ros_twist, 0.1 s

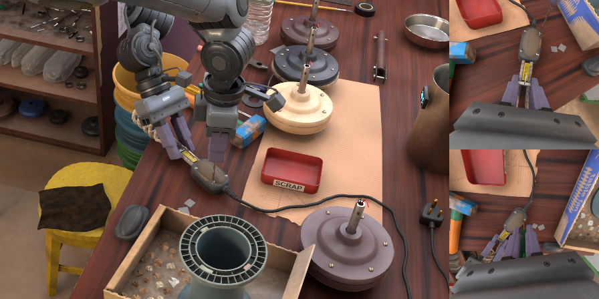R 518 22 109, -1 1 -100, 24 -97 -1, 13. L 432 100 21, 54 -36 -77, -56 -83 -1, 25. Camera 642 -720 782, -11 74 -66, 97 23 9

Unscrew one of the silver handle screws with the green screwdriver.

right_twist: {linear: {x: -0.006, y: 0.000, z: -0.010}, angular: {x: -0.07, y: -0.05, z: 2.07}}
right_gripper: {position: 0.000}
left_twist: {linear: {x: 0.000, y: 0.000, z: 0.000}, angular: {x: 0.00, y: 0.00, z: 0.00}}
left_gripper: {position: 0.000}
